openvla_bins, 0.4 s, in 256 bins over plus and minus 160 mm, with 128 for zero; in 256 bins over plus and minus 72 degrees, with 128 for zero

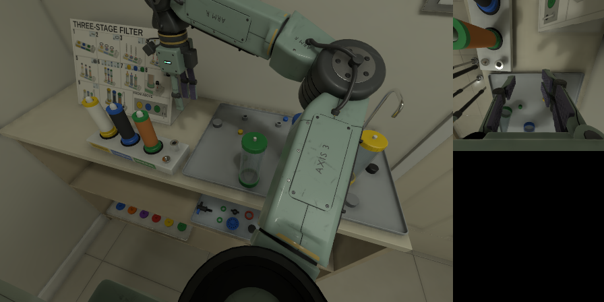R -119 -150 553, 0 66 75, 32 -71 63, 49. Base. Head 18 49. Camera 1326, 0 -66 -75

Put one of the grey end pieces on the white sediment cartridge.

181 127 184 128 137 138 105 128 128 128 128 128
